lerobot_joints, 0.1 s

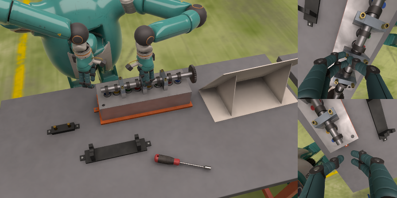R joints 145 48 -114 117 128 -59 110, 348 -45 213, 0 0 -100, 82 -57 0, 16, tips 0 -17 145, 12 17 147, -12 17 147. L joints 84 63 -53 119 -83 101 -98, 393 171 173, -1 -1 -100, -99 -14 1, 0, tips 0 7 145, 12 -11 147, -12 -3 144. Torso joints 471. Base. Camera 1097 -95 991, -58 23 -78, 38 92 -1
{"right_j1.pos": 144.7, "right_j2.pos": 47.7, "right_j3.pos": -113.7, "right_j4.pos": 117.0, "right_j5.pos": 128.5, "right_j6.pos": -59.4, "right_j7.pos": 110.4, "right_grip.pos": 13, "right_thumb_x.pos": 0.0, "right_thumb_y.pos": -17.0, "right_thumb_z.pos": 145.1, "right_index_x.pos": 11.5, "right_index_y.pos": 16.6, "right_index_z.pos": 146.7, "right_middle_x.pos": -11.5, "right_middle_y.pos": 16.5, "right_middle_z.pos": 146.7, "left_j1.pos": 83.6, "left_j2.pos": 62.9, "left_j3.pos": -52.8, "left_j4.pos": 118.6, "left_j5.pos": -83.3, "left_j6.pos": 100.8, "left_j7.pos": -97.9, "left_grip.pos": 0, "left_thumb_x.pos": 0.0, "left_thumb_y.pos": 7.2, "left_thumb_z.pos": 144.9, "left_index_x.pos": 11.5, "left_index_y.pos": -11.1, "left_index_z.pos": 146.5, "left_middle_x.pos": -11.5, "left_middle_y.pos": -3.2, "left_middle_z.pos": 144.1, "t1.pos": 471.3, "forward.pos": 0.0, "left.pos": 0.0, "turn_left.pos": 0.0}

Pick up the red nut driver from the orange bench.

{"right_j1.pos": 144.7, "right_j2.pos": 47.7, "right_j3.pos": -113.7, "right_j4.pos": 116.9, "right_j5.pos": 128.5, "right_j6.pos": -59.4, "right_j7.pos": 110.3, "right_grip.pos": 13, "right_thumb_x.pos": 0.0, "right_thumb_y.pos": -17.1, "right_thumb_z.pos": 145.1, "right_index_x.pos": 11.5, "right_index_y.pos": 16.5, "right_index_z.pos": 146.7, "right_middle_x.pos": -11.5, "right_middle_y.pos": 15.9, "right_middle_z.pos": 146.5, "left_j1.pos": 83.6, "left_j2.pos": 62.3, "left_j3.pos": -52.9, "left_j4.pos": 117.6, "left_j5.pos": -83.8, "left_j6.pos": 101.4, "left_j7.pos": -127.2, "left_grip.pos": 0, "left_thumb_x.pos": 0.0, "left_thumb_y.pos": -1.2, "left_thumb_z.pos": 141.7, "left_index_x.pos": 11.5, "left_index_y.pos": -4.7, "left_index_z.pos": 144.2, "left_middle_x.pos": -11.5, "left_middle_y.pos": -2.7, "left_middle_z.pos": 144.0, "t1.pos": 471.3, "forward.pos": 0.0, "left.pos": 0.0, "turn_left.pos": 0.0}
